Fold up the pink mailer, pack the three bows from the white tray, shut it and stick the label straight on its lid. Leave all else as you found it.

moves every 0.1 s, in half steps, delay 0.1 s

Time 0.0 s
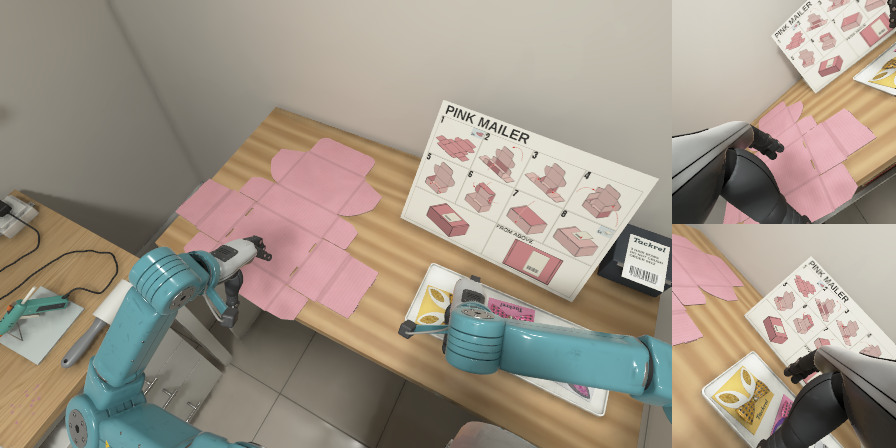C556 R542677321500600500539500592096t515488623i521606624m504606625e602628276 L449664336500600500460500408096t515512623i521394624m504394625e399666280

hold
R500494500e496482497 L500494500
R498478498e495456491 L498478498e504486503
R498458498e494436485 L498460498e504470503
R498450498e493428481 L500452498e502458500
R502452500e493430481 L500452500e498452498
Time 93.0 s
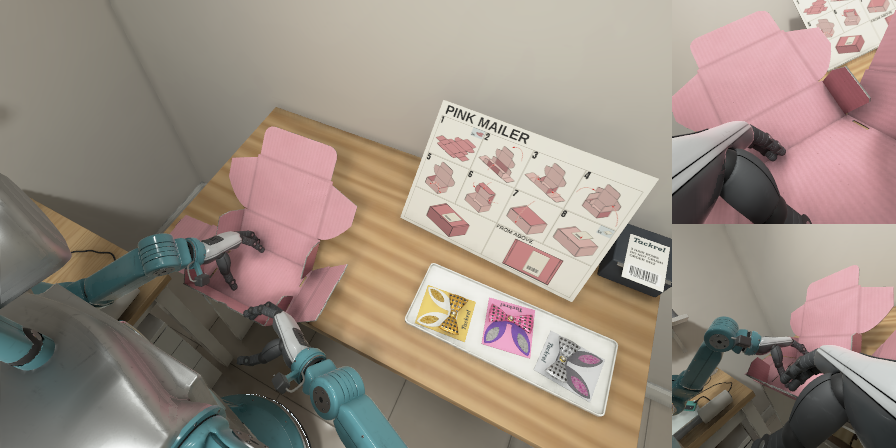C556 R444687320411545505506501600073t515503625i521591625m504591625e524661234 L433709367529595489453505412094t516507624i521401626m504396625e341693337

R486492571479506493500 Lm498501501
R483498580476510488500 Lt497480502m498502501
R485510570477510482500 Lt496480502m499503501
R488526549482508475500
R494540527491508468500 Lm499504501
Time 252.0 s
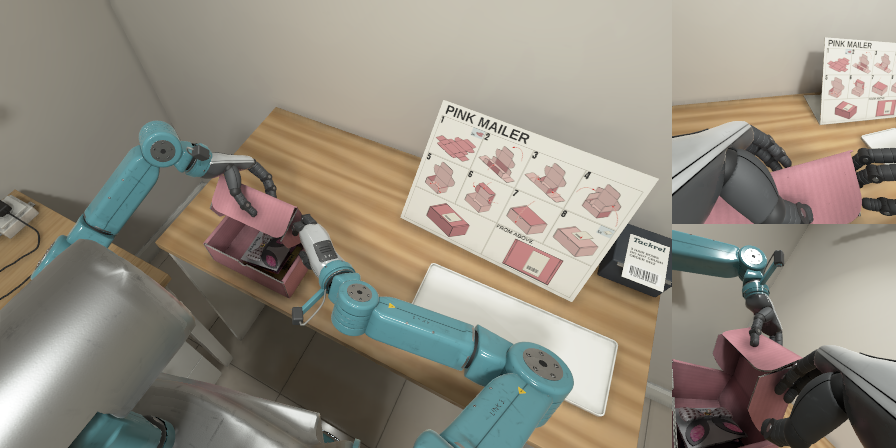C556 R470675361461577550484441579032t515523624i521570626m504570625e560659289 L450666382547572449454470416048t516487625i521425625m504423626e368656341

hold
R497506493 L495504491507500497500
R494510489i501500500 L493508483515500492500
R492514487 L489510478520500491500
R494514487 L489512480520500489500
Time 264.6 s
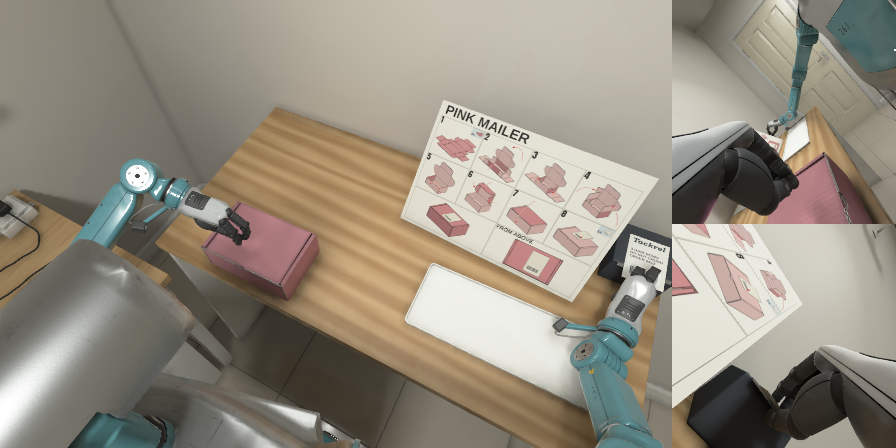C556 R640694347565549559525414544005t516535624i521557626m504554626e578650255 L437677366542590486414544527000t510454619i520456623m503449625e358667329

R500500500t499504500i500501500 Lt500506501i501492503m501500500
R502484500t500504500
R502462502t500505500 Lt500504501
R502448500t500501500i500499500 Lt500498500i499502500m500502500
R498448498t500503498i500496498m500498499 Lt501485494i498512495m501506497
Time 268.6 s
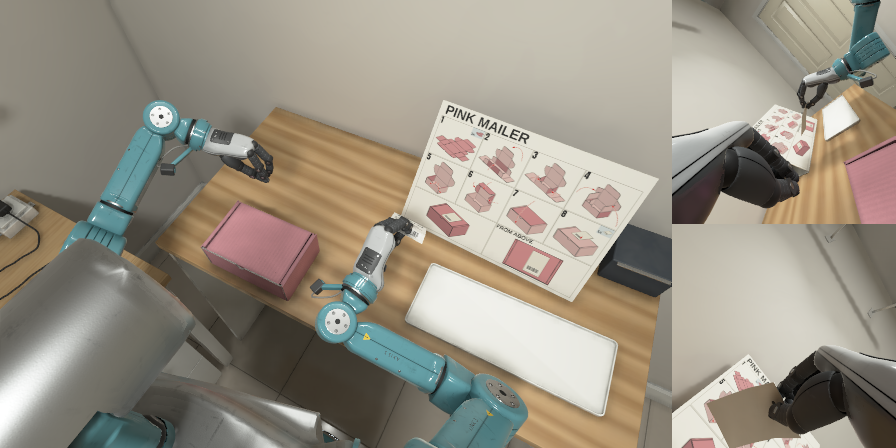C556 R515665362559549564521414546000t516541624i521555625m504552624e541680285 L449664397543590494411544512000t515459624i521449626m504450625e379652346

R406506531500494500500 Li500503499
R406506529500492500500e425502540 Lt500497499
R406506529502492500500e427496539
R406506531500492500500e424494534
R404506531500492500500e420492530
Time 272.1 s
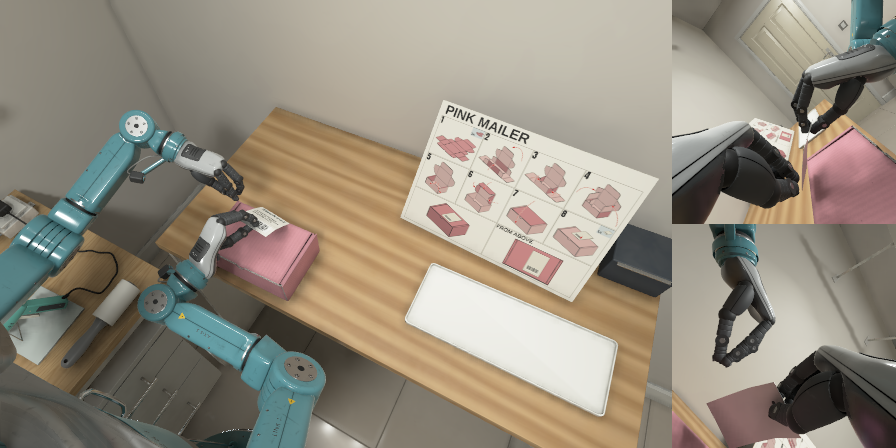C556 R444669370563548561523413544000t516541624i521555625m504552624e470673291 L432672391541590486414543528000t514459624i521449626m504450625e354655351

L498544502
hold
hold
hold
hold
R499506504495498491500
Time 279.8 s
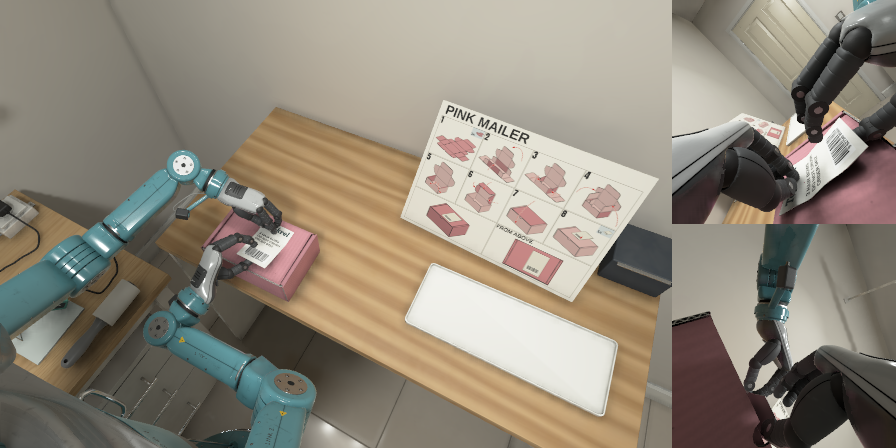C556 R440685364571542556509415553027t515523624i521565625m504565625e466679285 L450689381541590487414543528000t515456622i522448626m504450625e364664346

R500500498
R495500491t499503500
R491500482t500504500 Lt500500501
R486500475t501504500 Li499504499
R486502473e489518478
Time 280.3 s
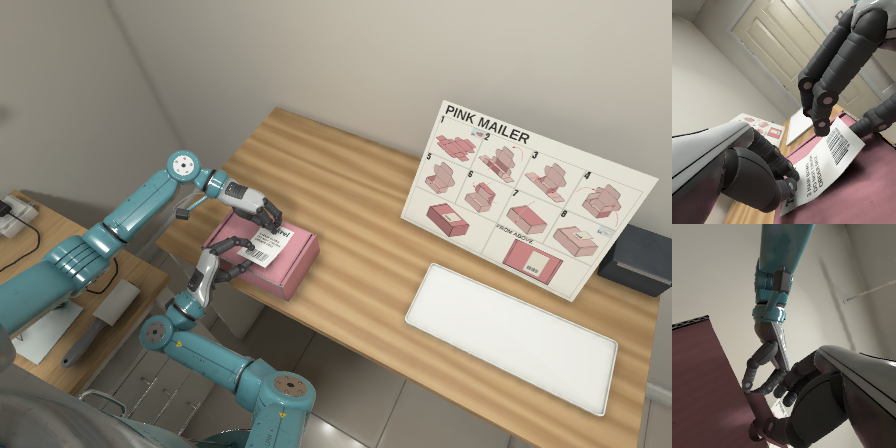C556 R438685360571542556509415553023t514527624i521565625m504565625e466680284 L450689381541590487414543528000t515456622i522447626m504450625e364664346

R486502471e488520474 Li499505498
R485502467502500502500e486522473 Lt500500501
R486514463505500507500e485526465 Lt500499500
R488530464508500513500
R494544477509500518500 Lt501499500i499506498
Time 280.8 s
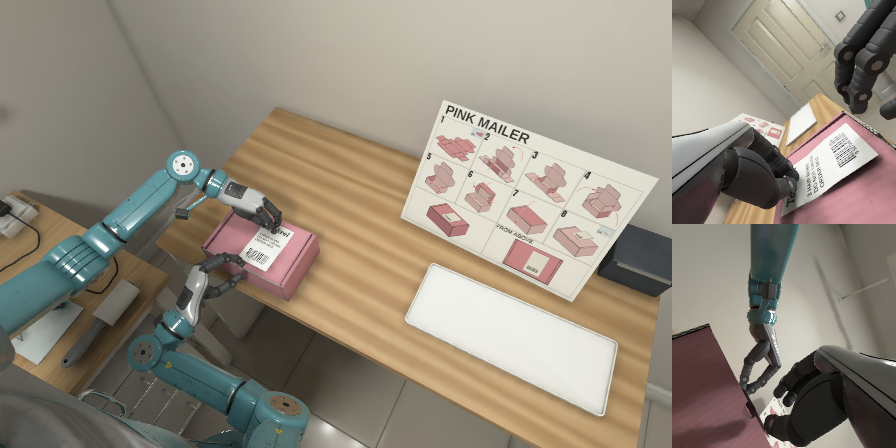C556 R435687352570544557512415551021t514529624i521565625m504565625e463685278 L450689381541590487414543528000t515455622i522447626m504450625e364664346

R499554492511500520500 Li499505498
R502550500510500516500 L498510498t501500500
R504540503504500511500 L495510493
R504528503501500504500 L490510484t500501500
R501522504 L486510475
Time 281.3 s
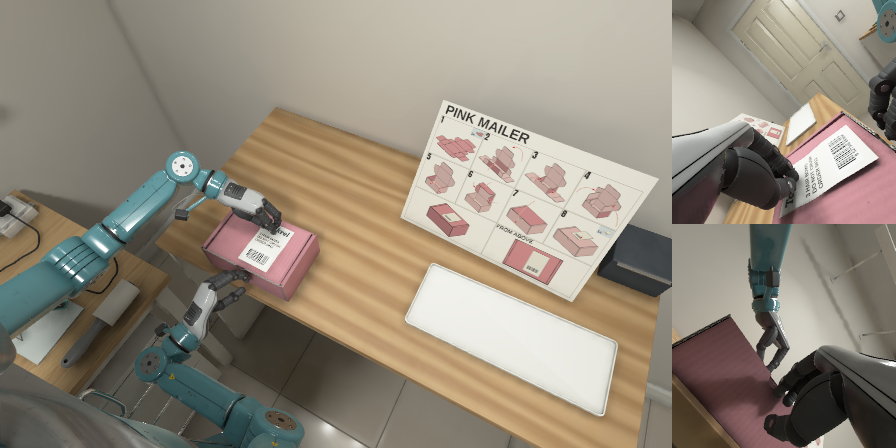C556 R435700350564548560523413544021t514529624i521565625m504565625e460688272 L449690380541590487414543528000t514455622i521447626m504450625e362665345

L482510471
R500504502 L482510471t501500501e465516490
L482510473
L484510473t502500501
L486510473t502500501i499506498
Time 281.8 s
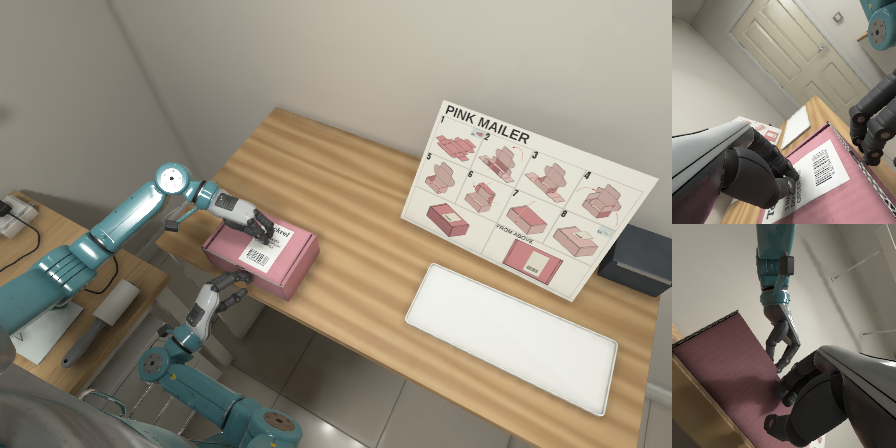C556 R434701351564548561523413544021t514529624i521565625m504565625e459688272 L445690373541590487414543528000t514454622i521447626m504449625e354669342

L486510475
L486510475
L486510475
L486510475
L485506477
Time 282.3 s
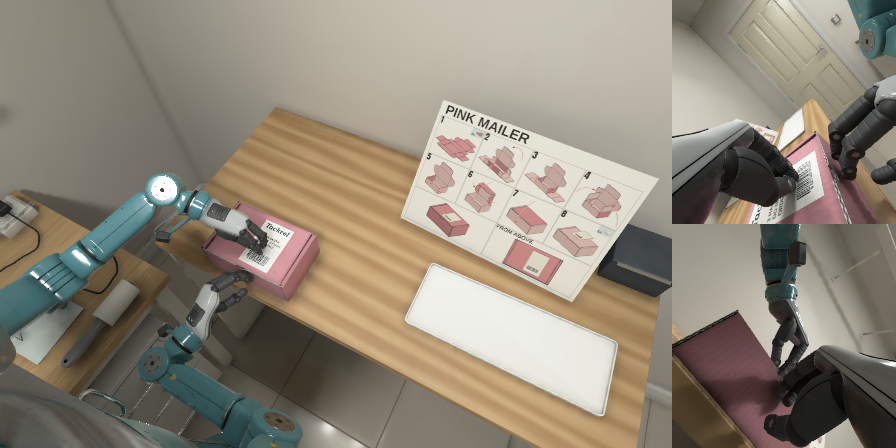C556 R434701351564548561523413544021t514529624i521565625m504565625e459688272 L442690367541590487414543528000t514454622i521447626m504449626e349672340

L485488490
R502500498 L484466501
R515494484 L469452517
R534488467 L451458528
R551480460e558518465 L437464536
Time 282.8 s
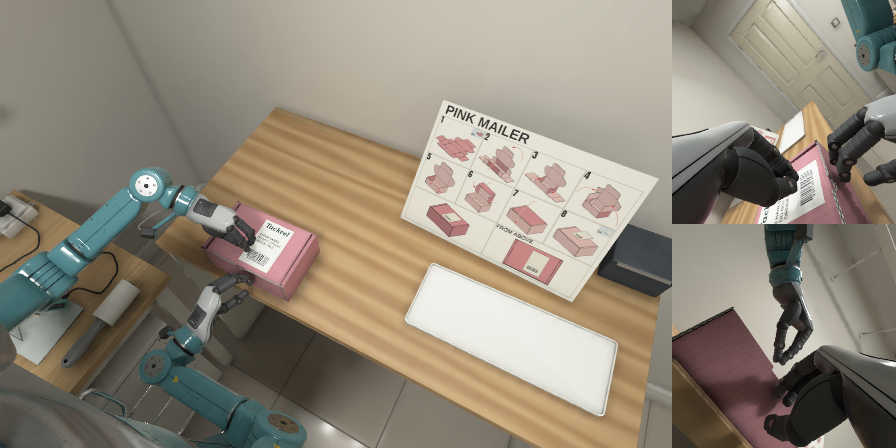C556 R438700347563548561523413544021t514529624i521565625m504565625e464690269 L435682368540591487414542528000t514456623i521448626m504450625e344669341

R565474464e559522449 L430470541t501500500i500505499m500501500
R574468467e560518443 L426470543
R578466468 L426470545i500504499
R578464468 L426470543t501500500m500501499
R578466470e561500451 L430474541
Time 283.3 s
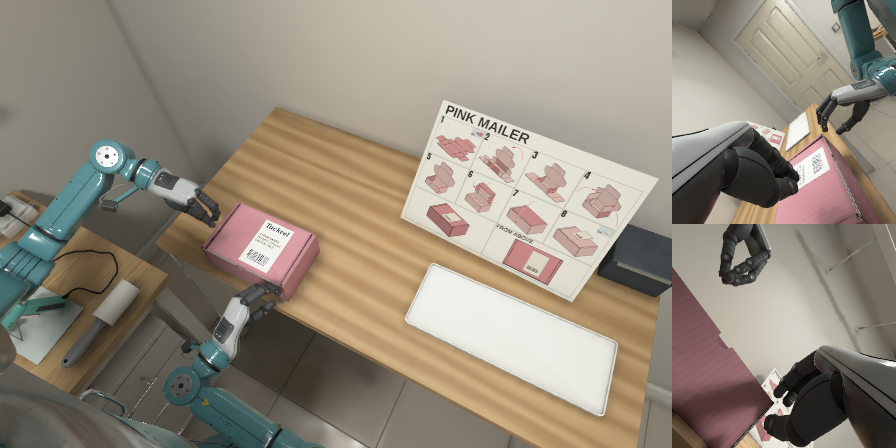C556 R457691338563549561523414545021t514529624i521565625m504565625e482693257 L416674380540591487414543528000t514457624i521449626m504450626e335663344

R578464470e557496446 L453482527
R574466469e560490457 Lt501499499
R548478479 L500500502
hold
R502500500 L500500500
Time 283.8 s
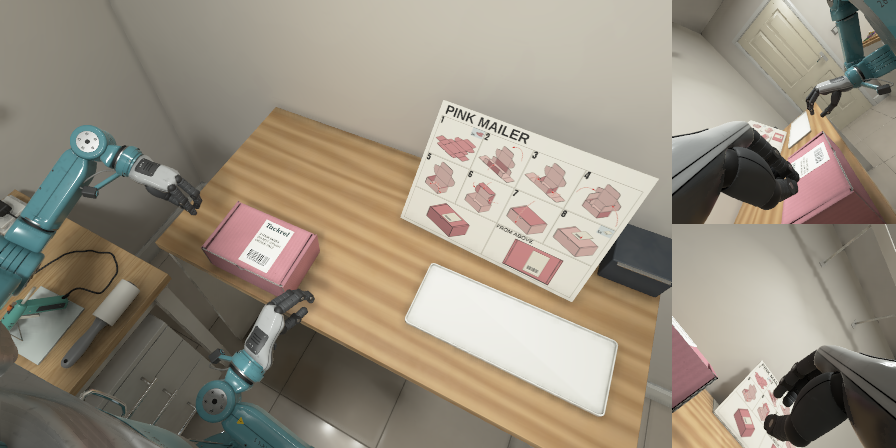C556 R471685332563548561523414545021t514529624i521565625m504565625e493691247 L410672383540591487414542528000t514458623i521449626m504450625e333661345

R500500500
Rt501497500i500504500m501504500 L500500500t501500500i500502499
R507494497t501491500i500509500m501509500 L489494502t500507501i500494501m500493501
R513486494t500486500i500514500m500514500 L477486504t500522502i501481502m499478502
R516480490t500487500i500512500m500512500 L473480506t501531501i501469501m500468501
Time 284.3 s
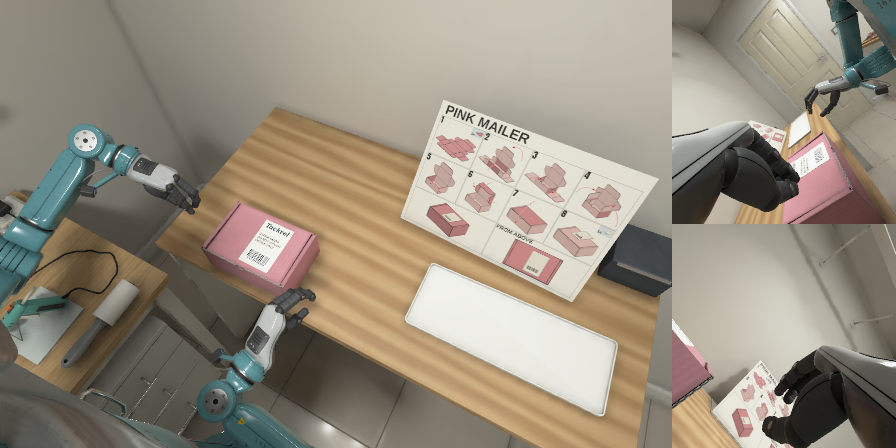C556 R473683332564548560523413544036t515521624i521573625m504573625e494691247 L408670384540591487414542528004t514464624i521447626m504443626e331660345

R516480490 L473480506t500529500i500469500m501476499
R518482491 L473480506t500518499i499479498m501484498
R518482491 L473482506i499489497m500492499
R511488494 L481488503m500495500
Lt501500500
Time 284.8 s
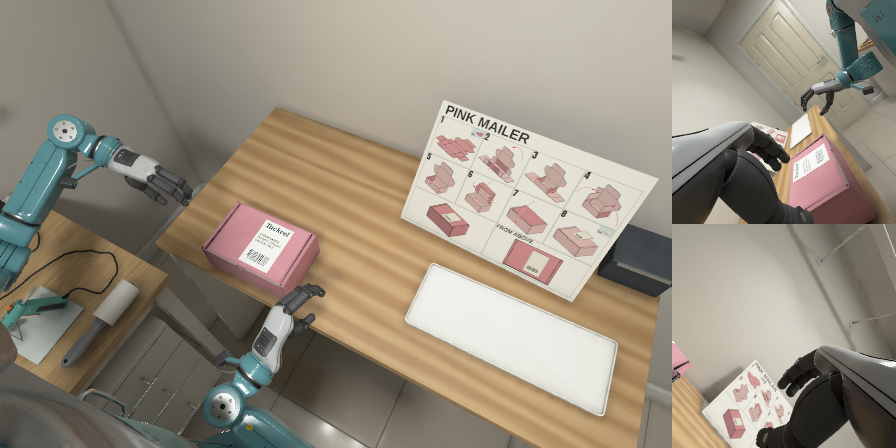C556 R477679329563548561523413544052t515513624i521580625m504580625e498690245 L401666385540591487414542528062t514492624i521416626m504416625e329658345

hold
hold
hold
hold
hold
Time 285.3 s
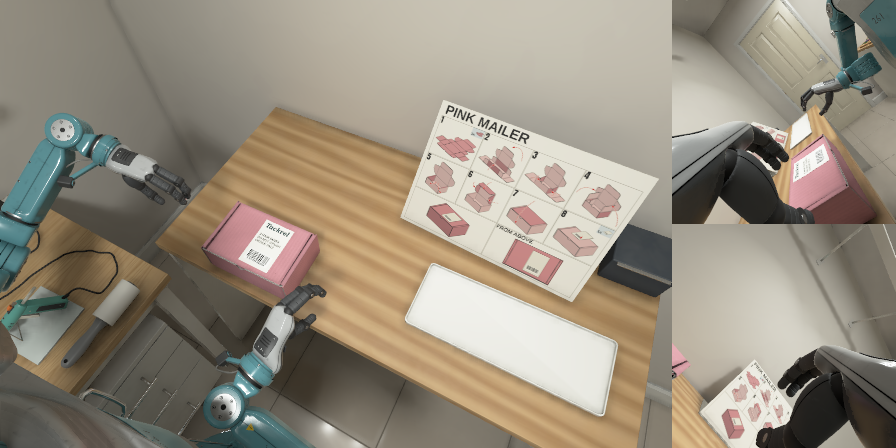C556 R477678329564548560523413544052t515513624i521580625m504580625e498689245 L401665385540591487414542528062t515492624i521414625m504415625e328658345

hold
hold
hold
hold
hold
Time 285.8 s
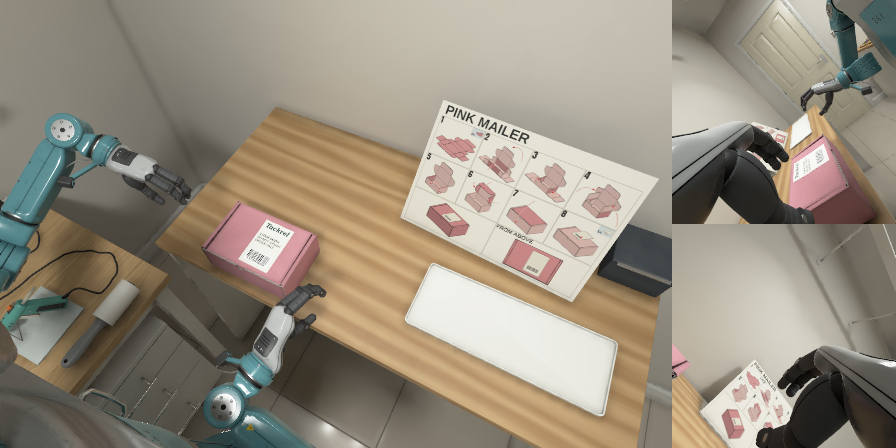C556 R477679329564548560523413544052t515513624i521580625m504580625e498689245 L401665385540591487414542528062t515492624i521414625m504415625e328658345

done
